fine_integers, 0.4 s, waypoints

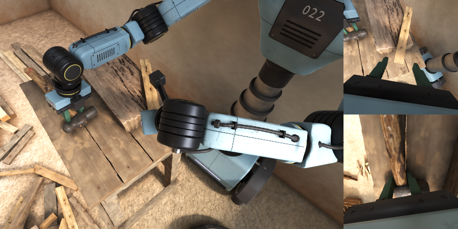R 576 -406 759, 14 -8 -99, -99 -8 -13, 35. L 450 -143 895, -37 -51 -78, -81 59 0, 66. Camera 682 46 1314, -49 -33 -80, -66 74 10
57592,-40639,75872,-22659,21125,-2470,3466,45034,-14327,89480,11384,-22373,4020,6636

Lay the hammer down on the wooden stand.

57530,-40629,75922,-22674,21145,-2451,5830,45020,-14303,89496,11384,-22375,4026,6636
